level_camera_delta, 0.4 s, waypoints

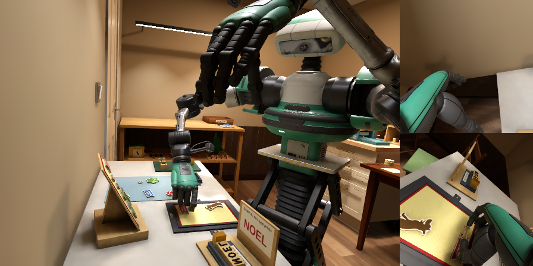R -9 354 685, 1 100 1, 28 1 -96, 18, tips 17 24 107, 17 68 108, 6 45 63, -10 43 56, -22 42 51. L 46 3 333, 0 100 1, 72 0 70, 96, tips 15 12 123, 21 -106 124, 4 -106 125, -13 -107 122, -28 -104 102. Base. Camera 382, 1 17 99, 100 -8 0

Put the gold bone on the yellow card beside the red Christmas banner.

R511505477500530500485t500506498i501494498m500500500r500500500l500500500 L500500500 B500500500
